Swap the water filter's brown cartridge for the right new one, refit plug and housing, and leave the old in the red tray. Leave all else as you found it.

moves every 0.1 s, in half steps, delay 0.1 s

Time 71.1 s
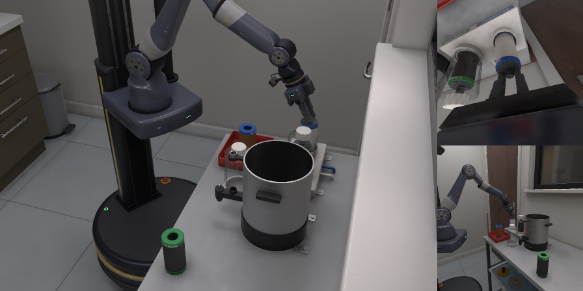C536 R570700561542589481541500591027e480602601

hold
R496496501
R496494501
R498484500
R496470499498500500532
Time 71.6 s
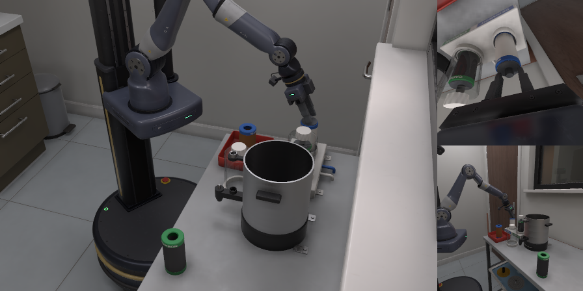C536 R570700561542589481541500591034e480602601

R484454493499494504500
R471450483497488509500
R452458470496480513500
R438474462493474519500
R431482456494470521500
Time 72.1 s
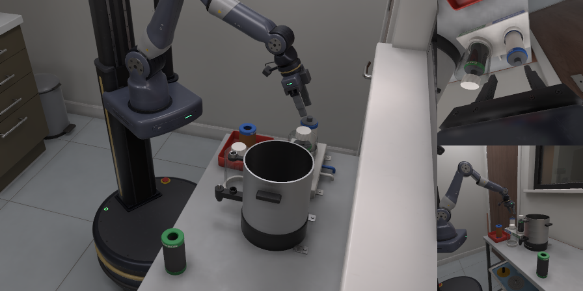C536 R562689556537591483530505595066e474598601

R431486456494470521500
R429488456494470521500
R427492456496468521500
R427498456498468521500
R427502456500468520500
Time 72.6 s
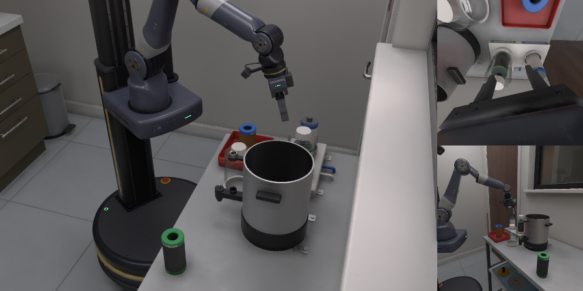C536 R544686544523596488499513599066e468596598

R429508456501468518500
R429514456501468518500
R427518456503466518500
R427522458505468517500
R429522458507468517500
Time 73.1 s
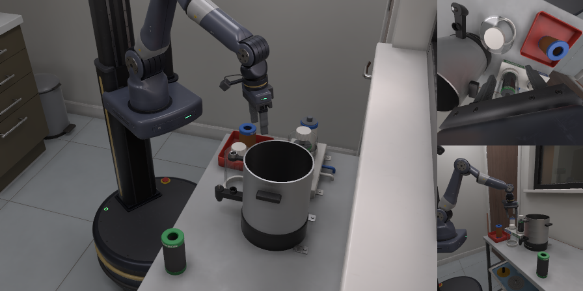C536 R525690532510599495467508594066e465597591

R434522459507470515500
R450516468504478511500
R466510482501486508500
R482504493501492504500
hold
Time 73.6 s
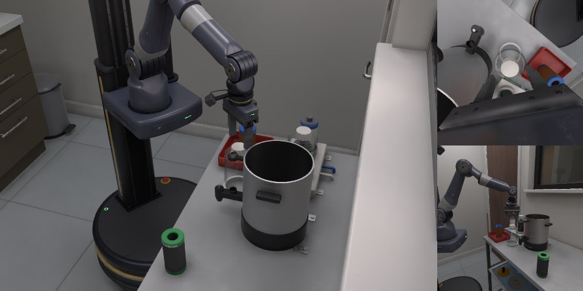C536 R512694524500600500447500585066e464600584

hold
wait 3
R500500502
hold
hold
hold
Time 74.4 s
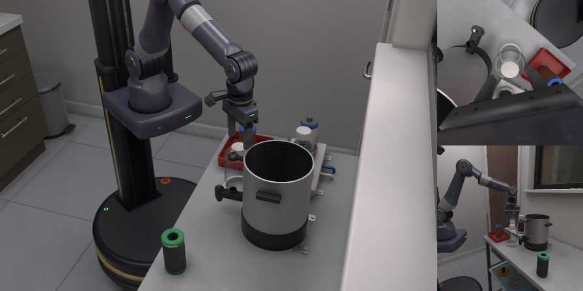C536 R512695524500600500447500585066e464600584

R498506500500500500491
R498514500
R498528500
R498536500
R498530500
R498518500
